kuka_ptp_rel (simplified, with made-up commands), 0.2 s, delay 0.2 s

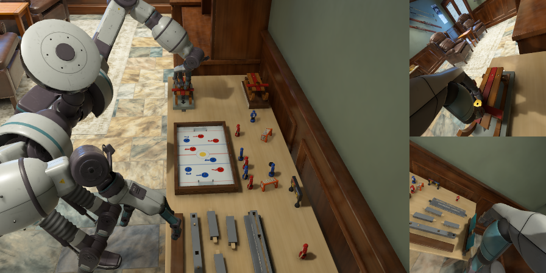R joints 55 108 -1 131 93 -67 42, 542 -400 367, 0 0 -100, 100 0 0, 119, tips 21 -14 152, 30 130 154, 6 130 155. L joints 30 122 -36 108 -83 81 -26, 377 754 112, 0 -1 -100, 85 -53 0, 16, tips 21 -37 153, 33 -72 155, 9 -74 154. Torso joints 361. Base. Camera 766 -932 1127, -12 77 -63, 99 16 2

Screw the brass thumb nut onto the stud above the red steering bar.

L: PTP_REL {A1 4.46, A2 3.17, A3 -7.51, A4 4.79, A5 -13.51, A6 -13.43, A7 -11.36}
L: GRIP(1.4)
